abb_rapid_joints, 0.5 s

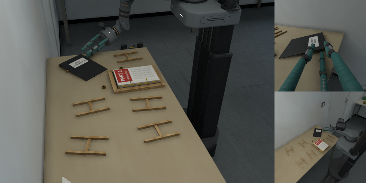R joints -11 74 106 61 56 90 -49, 618 -138 38, 82 49 -28, 56 -61 57, 39. Torso joints 872. Base. Camera 686 1379 814, -19 -79 -58, -97 24 0
MoveAbsJ [-11.4,74.4,105.6,61.2,56.0,89.5,-49.1], vmax, fine, tool0;
g_MoveTo 39.4;
Set_torso [872.3];
Set_base [0.0,0.0,0.0];

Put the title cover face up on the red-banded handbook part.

MoveAbsJ [-11.6,73.5,105.9,60.5,57.1,89.2,-48.5], vmax, fine, tool0;
g_MoveTo 39.5;
